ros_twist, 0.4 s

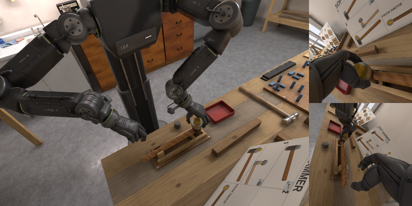R 383 -212 200, 0 0 -100, 70 71 0, 44, tips 13 11 104, 20 67 105, 5 68 105, -8 34 56, -18 33 50. L 428 58 100, 0 1 -100, -82 -58 0, 51, tips 13 -7 105, 20 -72 105, 6 -71 105, -8 -34 55, -18 -33 50. Base. Camera 738 -272 688, -65 31 -70, 55 82 -15

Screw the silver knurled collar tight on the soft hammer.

right_twist: {linear: {x: 0.000, y: 0.001, z: 0.000}, angular: {x: 0.00, y: 0.00, z: 0.00}}
right_gripper: {position: 0.044}
right_thumb: {thumb_x: 0.000, thumb_y: 0.000, thumb_z: 0.000}
right_index: {index_x: 0.000, index_y: 0.000, index_z: 0.000}
right_middle: {middle_x: 0.000, middle_y: 0.000, middle_z: 0.000}
right_ring: {ring_x: 0.000, ring_y: 0.000, ring_z: 0.000}
right_little: {little_x: 0.000, little_y: 0.000, little_z: 0.000}
left_twist: {linear: {x: 0.000, y: -0.001, z: -0.001}, angular: {x: -0.01, y: 0.02, z: -0.77}}
left_gripper: {position: 0.044}
left_thumb: {thumb_x: 0.000, thumb_y: -0.012, thumb_z: 0.000}
left_index: {index_x: -0.001, index_y: 0.000, index_z: 0.000}
left_middle: {middle_x: 0.000, middle_y: -0.008, middle_z: 0.000}
left_ring: {ring_x: 0.000, ring_y: 0.000, ring_z: 0.000}
left_little: {little_x: 0.000, little_y: 0.000, little_z: 0.000}
cmd_vel: {linear: {x: 0.000, y: 0.000}, angular: {z: 0.000}}
